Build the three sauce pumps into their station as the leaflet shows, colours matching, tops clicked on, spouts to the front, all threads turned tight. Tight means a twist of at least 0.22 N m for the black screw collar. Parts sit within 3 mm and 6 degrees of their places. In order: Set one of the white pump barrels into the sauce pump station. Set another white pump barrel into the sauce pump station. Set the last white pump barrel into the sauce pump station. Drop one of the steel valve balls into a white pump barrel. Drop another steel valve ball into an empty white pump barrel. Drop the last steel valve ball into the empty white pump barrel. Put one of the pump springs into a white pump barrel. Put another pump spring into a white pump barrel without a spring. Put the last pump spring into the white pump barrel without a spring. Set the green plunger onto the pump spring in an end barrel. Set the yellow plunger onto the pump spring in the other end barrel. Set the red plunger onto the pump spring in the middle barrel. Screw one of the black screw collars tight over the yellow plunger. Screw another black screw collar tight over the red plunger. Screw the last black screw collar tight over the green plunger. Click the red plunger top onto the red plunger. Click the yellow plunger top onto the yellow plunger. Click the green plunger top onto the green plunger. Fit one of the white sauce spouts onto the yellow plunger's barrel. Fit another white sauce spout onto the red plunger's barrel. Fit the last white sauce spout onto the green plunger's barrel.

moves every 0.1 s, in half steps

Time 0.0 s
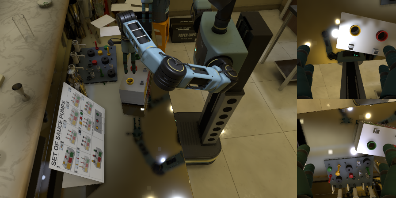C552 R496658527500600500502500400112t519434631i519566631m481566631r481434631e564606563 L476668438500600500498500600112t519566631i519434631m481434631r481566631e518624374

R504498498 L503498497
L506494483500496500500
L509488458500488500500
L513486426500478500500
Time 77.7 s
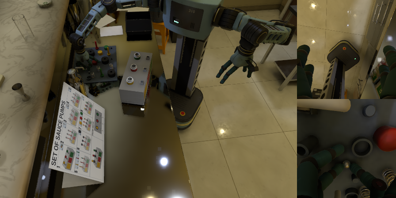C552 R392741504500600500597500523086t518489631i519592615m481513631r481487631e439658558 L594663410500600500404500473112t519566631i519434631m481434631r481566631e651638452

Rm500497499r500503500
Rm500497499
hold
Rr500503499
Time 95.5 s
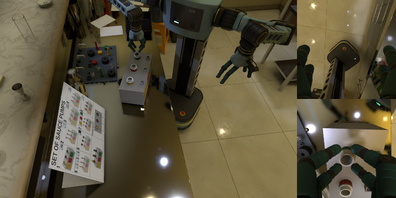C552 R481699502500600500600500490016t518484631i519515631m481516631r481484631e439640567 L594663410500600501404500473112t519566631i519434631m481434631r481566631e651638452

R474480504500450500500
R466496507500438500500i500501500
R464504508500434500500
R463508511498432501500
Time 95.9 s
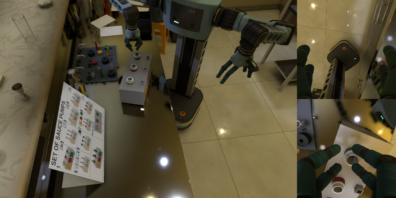C552 R475698503501600500596499527017t518483631i519516631m481517631r481484631e439641571 L594663410500600501404500473112t519566631i519434631m481434631r481566631e651638452

R463510511498432501500
R464514512500432500500e502510525
R462516513501434502500
R462520513501434502500
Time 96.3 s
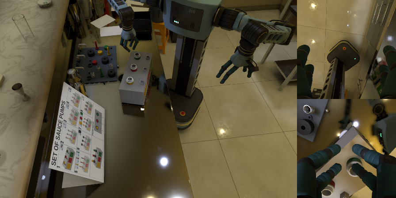C552 R468701505501600500577499563017t518483631i519517631m481517631r481484631e440644576 L594663410500600500404500473112t519566631i519434631m481434631r481566631e651638452

R463524515499434503500
R461528516498432501500
R459530517498432501500
R457536517500432500500
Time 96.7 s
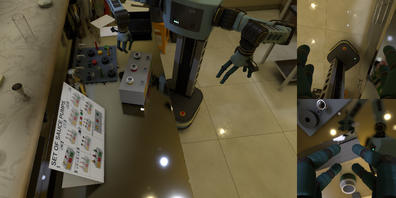C552 R461706507501600500545500589017t518483631i519517631m481517631r481484631e440647581 L594663410500600501404500473112t519566631i519434631m481434631r481566631e651638452

R457542517501432502500
R457554517501432502500
R457566517498434501500
R461584516498442501500
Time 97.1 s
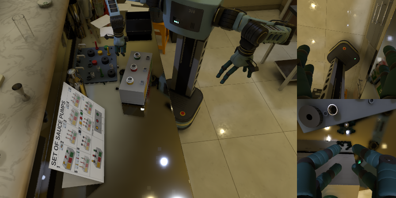C552 R453716510501600500506500600017t518484631i519517631m481517631r481484631e441651584 L594663410500600501404500473112t519566631i519434631m481434631r481566631e651638452

R468596513498452501500
R480590508499470503500
R491572506498484501500
R497542503
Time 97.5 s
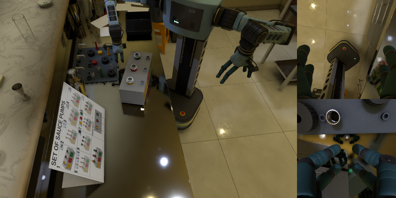C552 R450731511501600500488500599017t518484631i519517631m481517631r481484631e441653584 L594663410500600500404500473112t519566631i519434631m481434631r481566631e651638452

R501518502
hold
hold
hold
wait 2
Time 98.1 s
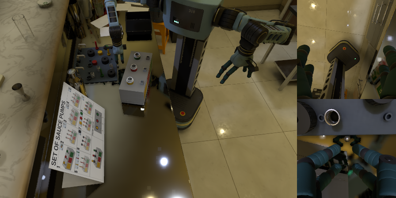C552 R450732511501600500488500599017t518484631i519517631m481517631r481484631e441654584 L594663410500600500404500473112t519566631i519434631m481434631r481566631e651638452

R501516502e496496491
R502534504e494498485
R502548504
R502552504
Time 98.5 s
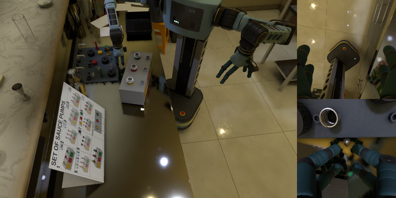C552 R450738511501600500488500599017t518484631i519517631m481517631r481484631e440654582 L594663410500600500404500473112t519566631i519434631m481434631r481566631e651637452

R501544502
R501534502
R501518502
hold
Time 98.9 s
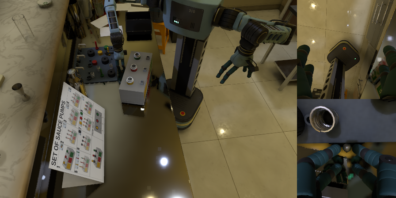C552 R450744511500600500488500599017t518484631i519517631m481517631r481484631e440655579 L594663410500600500404500473112t519566631i519434631m481434631r481566631e651637452

hold
hold
R499502503500500500500
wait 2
Rt500505500i500495500m500495500r500505500
hold
Rt500505500r500505500
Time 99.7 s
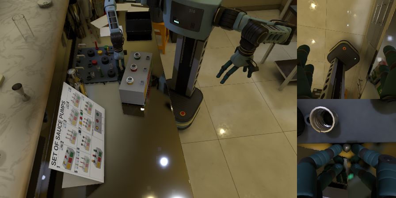C552 R450744511500600500488500599012t518487631i519515631m481514631r481486631e440655579 L594663410500600500404500473112t519566631i519434631m481434631r481566631e651637452

Rt500501499i500498499m500499499r500502499
Rt500503498i500494497m500495497r500505497
Rm500496498r500504498
R501498502t500505499i500493498m500495499r500505499
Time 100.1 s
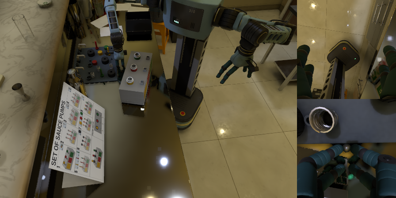C552 R450744511500600500488500599010t518487630i519513630m481510629r481491629e440655579 L594663410500600500404500473112t519566631i519434631m481434631r481566631e651637452

R501494502t500504499
R501488502
R503484501
R503480503
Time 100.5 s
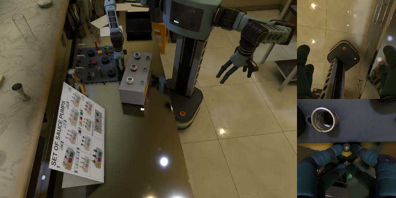C552 R450742511500600500488500599010t518488631i519513631m481508629r481493630e440654580 L594663410500600500404500473112t519566631i519434631m481434631r481566631e651637452

R503476503
R503480501
R503488501
hold
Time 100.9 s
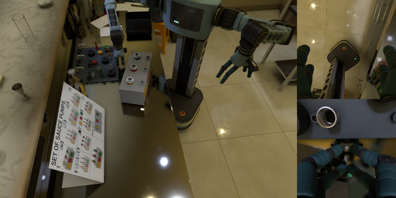C552 R450739511500600500488500599010t518488631i519513631m481508629r481493630e440654582 L594663410500600500404500473112t519566631i519434631m481434631r481566631e651637452

R501498502
hold
hold
R501480502
R503460501
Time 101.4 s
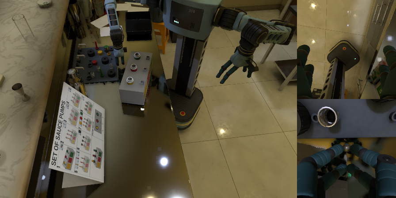C552 R450737511500600500488500599010t518488631i519513631m481508629r481493630e440654582 L594663410500600501404500473112t519566631i519434631m481434631r481566631e651637452

R504434500500502500500
R510416498500504500500
R515402494500508500500
R524394490500512500500
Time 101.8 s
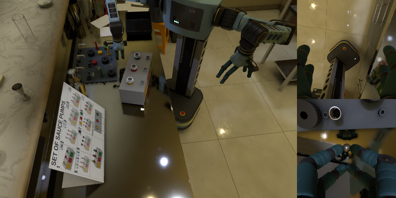C552 R452722511500600499492501600009t518488631i519513631m481508629r481493630e441653585 L594663410500600500404500473112t519566631i519434631m481434631r481566631e651637452

R533394485502518499500
R540396482502522499500
R551404477502526499500
R560410473502532499500
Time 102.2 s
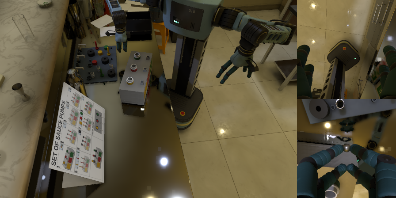C552 R459705507500600499505501600009t518488631i519513631m481508629r481493630e441649583 L594663410500600500404500473112t519566631i519434631m481434631r481566631e651637452

R572422469502538499500
R580432463502544499500
R590452457500550500500e496452415
R594474455499552498500
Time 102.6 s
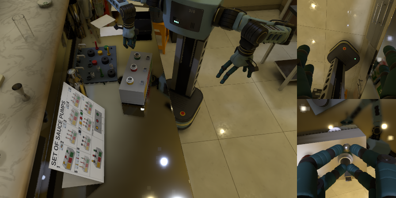C552 R473694500499600500532500595009t518488631i519513631m481508629r481493630e439642571 L594663410500600500404500473112t519566631i519434631m481434631r481566631e651637452

R586510461499548498500
R570540470501540497500
R543554483
R521550494499512498500
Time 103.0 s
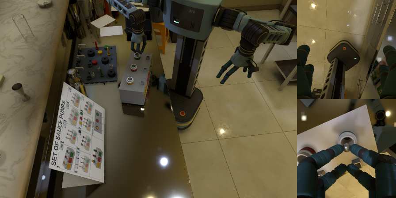C552 R484700495499600501551500586009t518488631i519513631m481508629r481493630e440639557 L594663410500600500404500473112t519566631i519434631m481434631r481566631e651638452

R506534500
hold
hold
hold
R501500502
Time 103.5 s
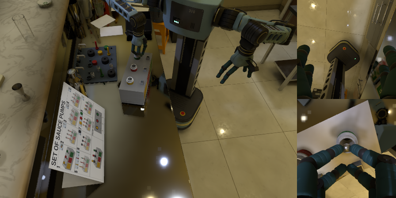C552 R484703495500600500552500585009t518488631i519513631m481508629r481493630e440640556 L594663410500600500404500473112t519566631i519434631m481434631r481566631e651638452

Rt500503499i500495498r500500499
Rt500501500i500498500m500500499r500500499
Rt500499500i500501500m500501500r500499500
Rt500497500i500503500m500504500r500497500
Rt500497500i500503500r500497501
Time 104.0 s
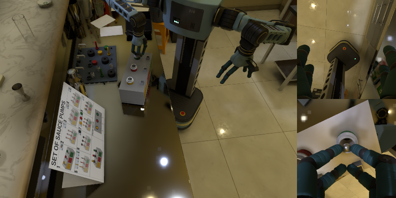C552 R484703495500600500552500585012t518486631i519515631m481509629r481492629e440640556 L594663410500600501404500473112t519566631i519434631m481434631r481566631e651638452

hold
Ri500501500m500504501r500494501
Rm500504501r500494501
Rm500504502
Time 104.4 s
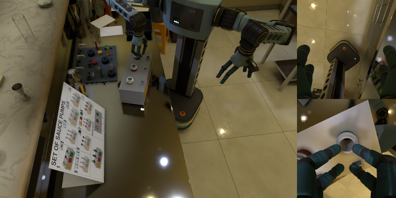C552 R484703495500600500552500585016t518484631i519517631m481513630r481487630e440640556 L594663410500600501404500473112t519566631i519434631m481434631r481566631e651638452

Rm500503501r500497501
Rt500499500
hold
Rm500501500r500499500
hold
R497496503t500494500i500506500m500506500r500493500
R487482505501500502500t500492500i500508500m500508500r500492500
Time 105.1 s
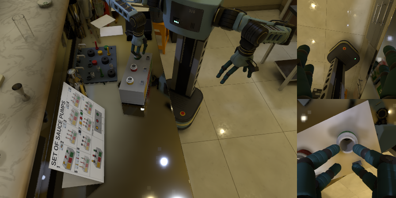C552 R484703495500600500552500585022t518481631i519519631m481518631r481481631e440640557 L594663410500600501404500473112t519566631i519434631m481434631r481566631e651638452

R469470508505500507500
R435474515508500514500r500496500
R403486522513500521500e499498529
R381504526515500526500m500501500e498500533
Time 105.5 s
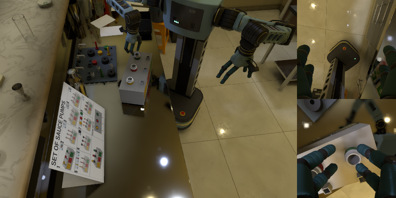C552 R472699497491600505552500585033t518475631i519524631m481524631r481476631e439640561 L594663410500600501404500473112t519566631i519434631m481434631r481566631e651638452

R372516530518500527500
R372528530518500529500
R376538529518500529500
R381552526516500528500
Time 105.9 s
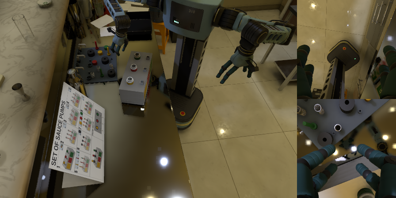C552 R449704502476596515552499585033t518475631i519525631m481524631r481476631e439642566 L594663410500600500404500473112t519566631i519434631m481434631r481566631e651638452

R389566525515500526500
R406584523512500523500
R426594519510500520500
R455590512505498513500e498518479
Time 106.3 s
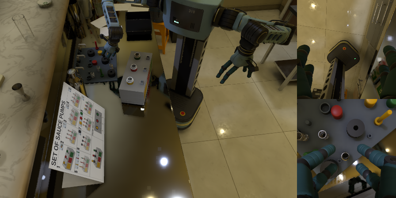C552 R433718505465591523553499585033t518475631i519525631m481524631r481476631e438647566 L594663410500600500404500473112t519566631i519434631m481434631r481566631e651638452

R479574506
R495546504
hold
R501506502
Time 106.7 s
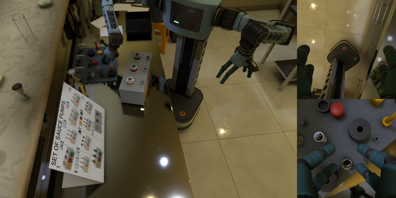C552 R431726506463590523552500586033t518475631i519525631m481524631r481476631e438648563 L594663410500600500404500473112t519566631i519434631m481434631r481566631e651638452

hold
hold
R501520502
R500538504
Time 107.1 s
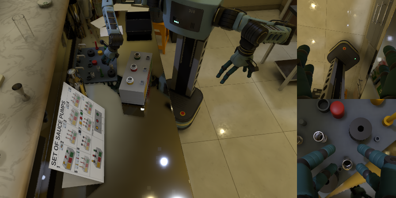C552 R431728506463590523552500586033t518475631i519525631m481524631r481476631e438649563 L594663410500600500404500473112t519566631i519434631m481434631r481566631e651638452

R500546504
R502538504
R501522502
hold
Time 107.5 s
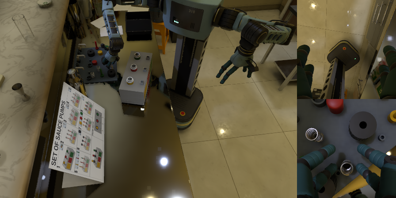C552 R431734506463590523552500586033t518475631i519525631m481524631r481476631e438651561 L594663410500600500404500473112t519566631i519434631m481434631r481566631e651638452

R501502502
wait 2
Rt500505500i500495500m500495500r500505500
hold
Rt500505500i500495500r500505500
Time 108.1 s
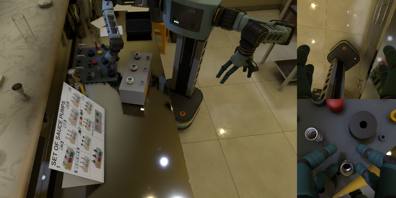C552 R431734506463590523552500586027t518479631i519522631m481521631r481479631e438651561 L594663410500600500404500473112t519566631i519434631m481434631r481566631e651638452

Rt500505500i500495500m500495500r500505500
Rt500505500i500495500m500495500r500505500
Rt500501499i500498499m500498499r500502499
Rt500503499i500494498m500494498r500507498
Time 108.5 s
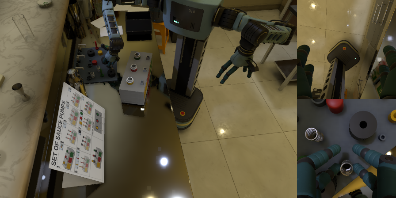C552 R431734506463590523552500586017t518484631i519517631m481518631r481482631e438651561 L594663410500600500404500473112t519566631i519434631m481434631r481566631e651638452

Rt500504498i500492497m500491497r500510496
R501486502m500491497
R501464502t500504499i500494498m500490497r500510497
R505436496
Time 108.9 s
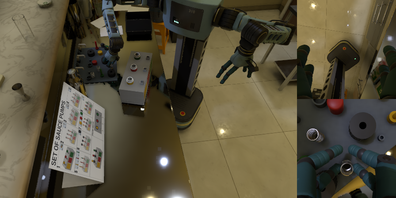C552 R431732506463590522552500586006t518488629i519510628m481517631r481484631e438650562 L594663410500600501404500473112t519566631i519434631m481434631r481566631e651638452

R510410487500496500500
R517396474501490502500
R528394456501484502500e505462474
R539402441502478499500e507460454
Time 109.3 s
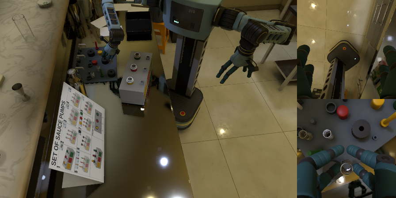C552 R434716502461590520547501588003t518489629i519508628m481517631r481483631e438646563 L594663410500600500404500473112t519566631i519434631m481434631r481566631e651638452

R546412427502472499500m500491497e511456442
R551424419502468499500
R555434411500466500500
R558444408500466500500
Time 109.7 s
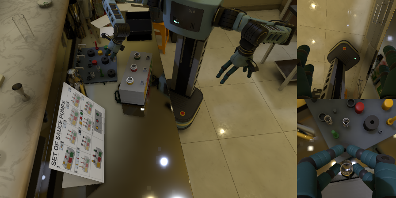C552 R442702488458590514531500595003t518489629i519508628m481517631r481483631e441639552 L594663410500600500404500473112t519566631i519434631m481434631r481566631e651638452

R561452404498464501500
R562458404498462501500
R564464403497462499500
R563470401499462498500
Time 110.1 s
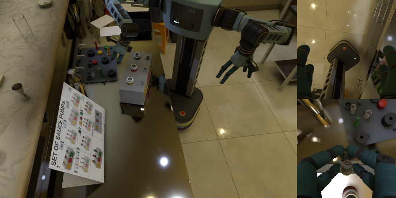C552 R453694470456590505509499600003t518489629i519508628m481517631r481483631e446635537 L594663410500600500404500473112t519566631i519434631m481434631r481566631e651638452

R563476399499462498500
R563484399498460501500e553490423
R562494402498462501500
R552506421498468501500
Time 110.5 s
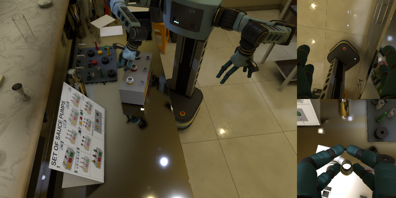C552 R464691452456590495486499599003t518489629i519508628m481517631r481483631e455633523 L594663410500600500404500473112t519566631i519434631m481434631r481566631e651638452

R534524450497478499500
R514528477
R502522495
hold
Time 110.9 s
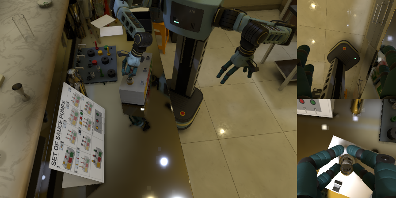C552 R469694444457590491477499597003t518489629i519508628m481517631r481483631e459635518 L594663410500600501404500473112t519566631i519434631m481434631r481566631e651638452

R499502503
hold
hold
R497500503
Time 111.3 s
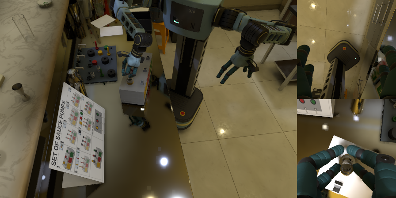C552 R469695444458590490477500597003t518489629i519508628m481517631r481483631e459635518 L594663410500600501404500473112t519566631i519434631m481434631r481566631e651638452

R496502506
R498504505
R500506504
R499512503
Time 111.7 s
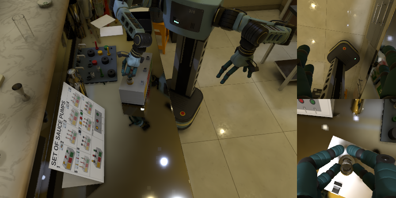C552 R469696445458590490477500597003t518489629i519508628m481517631r481483631e459635519 L594663410500600501404500473112t519566631i519434631m481434631r481566631e651638452

R499518503
R499524503
R499524503
R499522503
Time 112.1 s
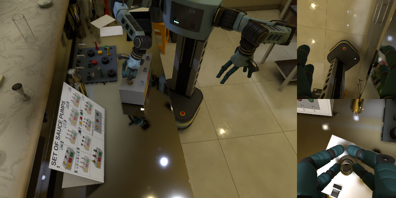C552 R468699444458590490477499597003t518489629i519508628m481517631r481483631e458637518 L594663410500600501404500473112t519566631i519434631m481434631r481566631e651638452

R500516504
hold
hold
R499500503
hold
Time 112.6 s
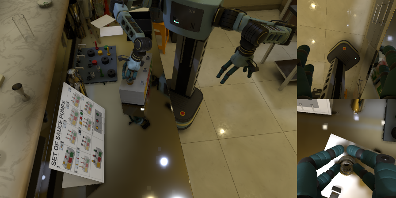C552 R468702445458590490477500597003t518489629i519508628m481517631r481483631e458638518 L594663410500600501404500473112t519566631i519434631m481434631r481566631e651638452

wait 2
Rt500498500i500502500m500492497r500508497
Rt500494501i500508502m500498499r500502499
Rt500489502i500514503m500505500r500495500
Rt500488502i500515503m500507500r500492500
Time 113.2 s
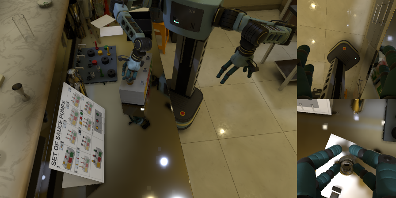C552 R468702445458590490477500597014t518484630i519514629m481518631r481482631e458638518 L594663410500600501404500473112t519566631i519434631m481434631r481566631e651638452

Rt500492501m500507500r500492500
Rr500495500
Rm500502500r500498500
hold
hold
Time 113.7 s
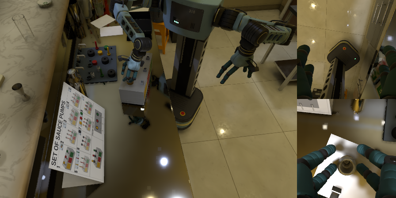C552 R468702445458590490477500597032t518476631i519524631m481525631r481475631e458638518 L594663410500600501404500473112t519566631i519434631m481434631r481566631e651638452

hold
R499472503
R493450509500498500500
R466446533500494500500
R435464563500488500500
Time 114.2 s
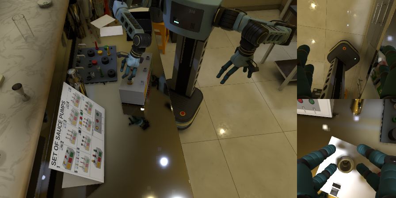C552 R467695446458590490475500597032t518476631i519524631m481525631r481475631e457635521 L595663410500600501404500473112t519566631i519434631m481434631r481566631e651638452

R410484586500484500500
R398498595500480500500
R396508596500480500500
R400514594500480500500e452514627
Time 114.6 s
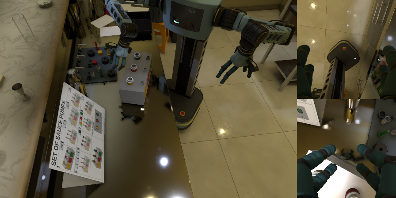C552 R450694461459590484464500593032t518476631i519524631m481525631r481475631e445636541 L594663410500600501404500473112t519566631i519434631m481434631r481566631e651638452

R400520594500482500500
R402522594500482500500
R402528594502482499500
R404534593503482501500
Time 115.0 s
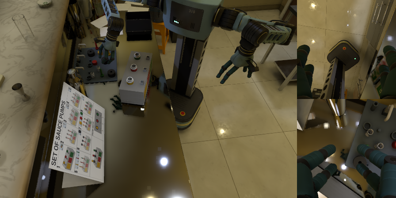C552 R433698477462590479454501589032t518476631i519524631m481525631r481475631e439641563 L594663410500600501404500473112t519566631i519434631m481434631r481566631e651638452

R405544590501482502500
R410556586501482502500
R421570577500484500500
R434580566501488502500
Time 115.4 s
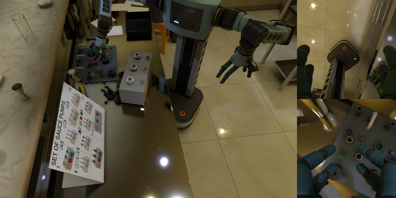C552 R417707492464590475444500583032t518476631i519524631m481525631r481475631e440649581 L594663410500600501404500473112t519566631i519434631m481434631r481566631e651638452

R457580543
R479568522501496502500
R495542509
hold
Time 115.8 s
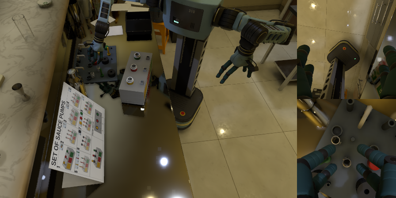C552 R411720497464590475441500581032t518476631i519524631m481525631r481475631e441652585 L594663410500600500404500473112t519566631i519434631m481434631r481566631e651638452

hold
R503500501
hold
R500502500
